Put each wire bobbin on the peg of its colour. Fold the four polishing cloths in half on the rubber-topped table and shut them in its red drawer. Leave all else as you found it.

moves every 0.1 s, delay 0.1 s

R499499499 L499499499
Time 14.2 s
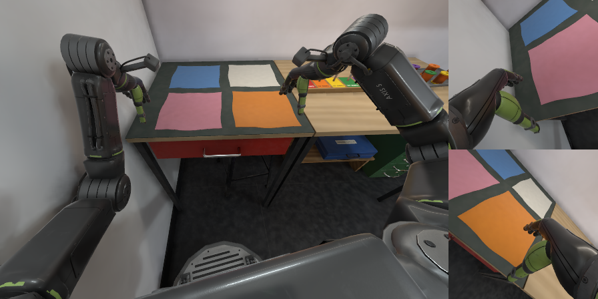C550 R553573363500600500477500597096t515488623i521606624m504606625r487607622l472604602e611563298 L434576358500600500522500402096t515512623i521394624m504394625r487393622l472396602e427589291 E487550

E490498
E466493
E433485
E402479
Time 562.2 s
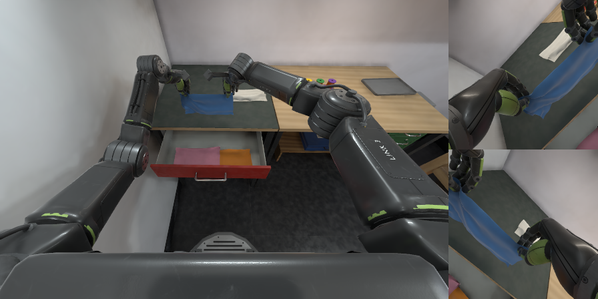C554 R502607402498599512482488598000t515543622i521557625m504556625r487552622l472555609e560557315 L456606405505599514470515406000t516458622i521443624m504443624r488446622l473444609e434587305 E500554

hold
hold
hold
hold
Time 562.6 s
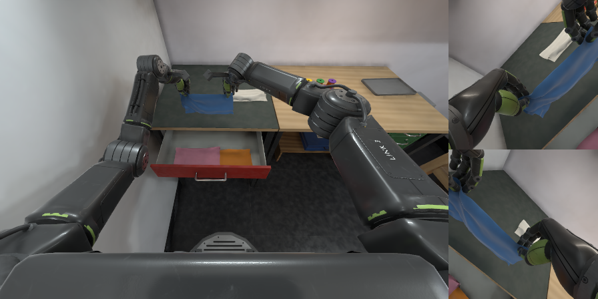C554 R502607402498599512482488598000t515543622i521557625m504556625r487552622l472555609e560557315 L456606405505599514470515406000t516458622i521443624m504443624r488446622l473444609e434587305 E500554

hold
hold
hold
hold
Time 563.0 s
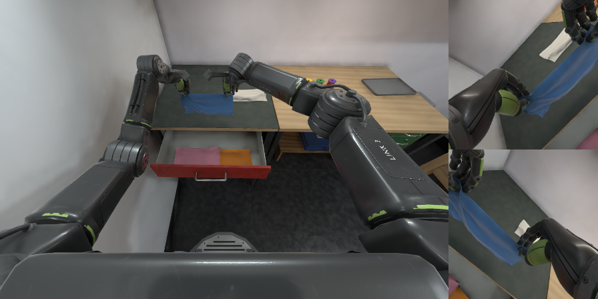C554 R502607402498599512482488598000t515543622i521557625m504556625r487552622l472555609e560557315 L456606405505599514470515406000t516458622i521443624m504443624r488446622l473444609e434587305 E500554

hold
hold
hold
hold
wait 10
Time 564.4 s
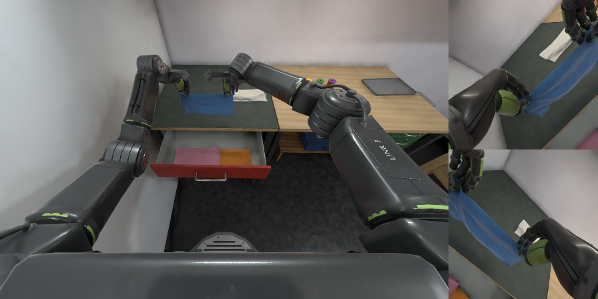C554 R502607402498599512482488598000t515543622i521557625m504556625r487552622l472555609e560557315 L456606405505599514470515406000t516458622i521443624m504443624r488446622l473444609e434587305 E500554

hold
hold
hold
R500499496 L499499496
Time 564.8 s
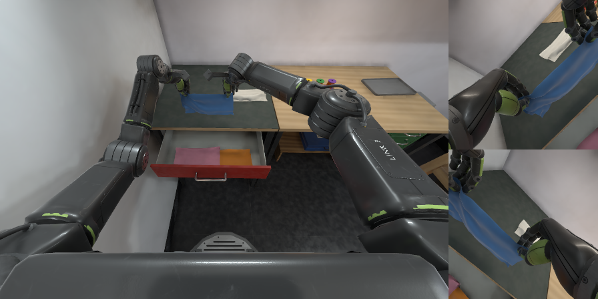C554 R502607402498599512482488598000t515543622i521557625m504556625r487552622l472555609e560557315 L456606405505599514470515406000t516458622i521443624m504443624r488446622l473444609e434587305 E500554

R498500494 L497500493501500500500
R494502488499499500500 L493502486502499499500e486513490
R491504483 L490505480503499499500e481519484
R488506479499499500500 L488506475504499499500e483524480
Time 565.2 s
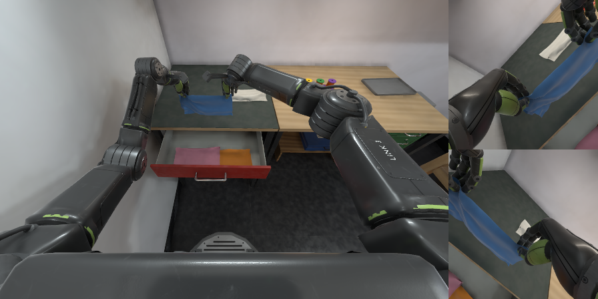C554 R500607399498599511481489598000t515543622i521557625m504556625r487552622l472555609e561558314 L454606402505599516470516406000t516458622i521443624m504443624r488446622l473444609e431591303 E500554

R487507477498498500500 L487506473504499499500m500502500
R488508477498498499500 L487508472503499499500
R490507478498499499500 L488508474503499499500
R491510478 L491510475502499499500l500501500
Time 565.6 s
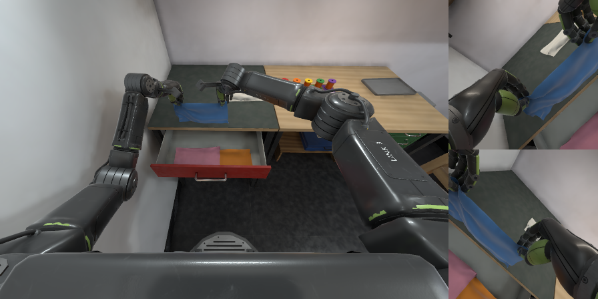C554 R495611390498600509479491597000t515543622i521557625m504556625r487552622l472555609e563559314 L449609392506597522472523407000t516458622i521443624m504444624r488446622l473444609e424602293 E500554

R493512478499499500500 L493511477t500492497
R495513478 L494513478
R495513479499500500500 L495513478
R496513478 L496513478
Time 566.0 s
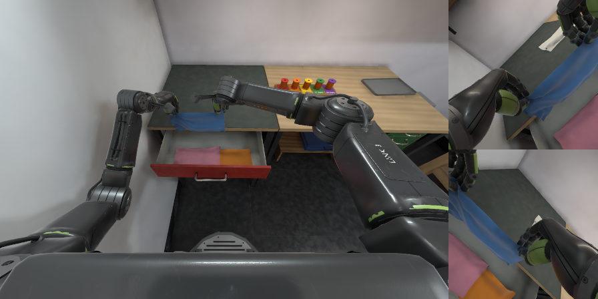C554 R492615382499600508478492597000t515543622i521557625m504556625r487552622l472555609e565562314 L445614383507597524473525407000t516458622i521443624m504444625r488447622l473445609e420609283 E500554

R496513478499500500500 L496513479
R496512480498500500500 L496512480
R497511483 L496510482
R498507488 L498507488
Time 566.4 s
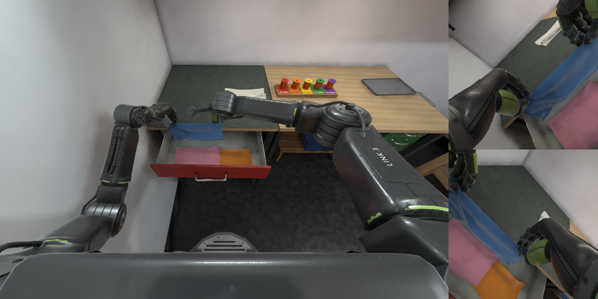C554 R489622373499600506478494597000t515543622i521556625m504556625r487552622l472555609e566565313 L443620374507597524473525407000t516457622i521443624m504444625r488447622l473445609e417614273 E500554

R499503493 L500504493
hold
hold
R501499499
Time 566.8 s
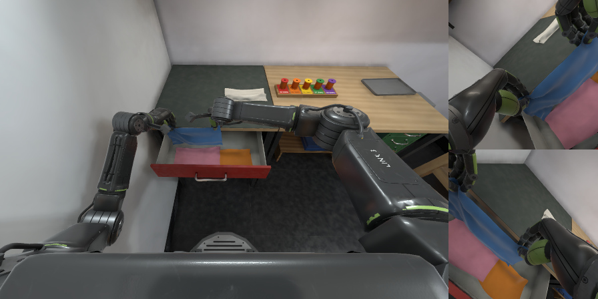C554 R488625369499600505478495597000t515543622i521556625m504556625r487552622l472555609e566566313 L442624370507597524473525407000t516457622i521443624m504444625r488447622l473445609e416616270 E500554

hold
hold
hold
hold
